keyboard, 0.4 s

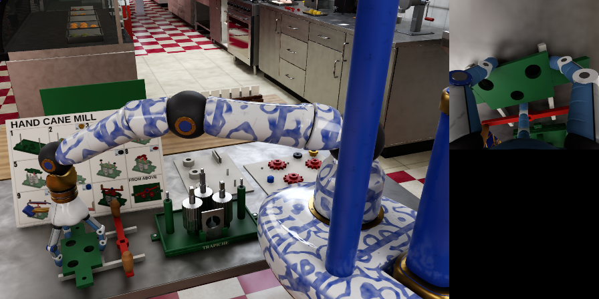R -378 666 805, 0 100 1, 43 -1 90, 95, tips 0 -55 148, 46 21 147, -53 29 147. Base. Camera 689, -1 44 90, 100 1 0

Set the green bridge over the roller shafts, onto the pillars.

> d2 r31 w1 x15 index -2 5 1 middle 0 -1 0
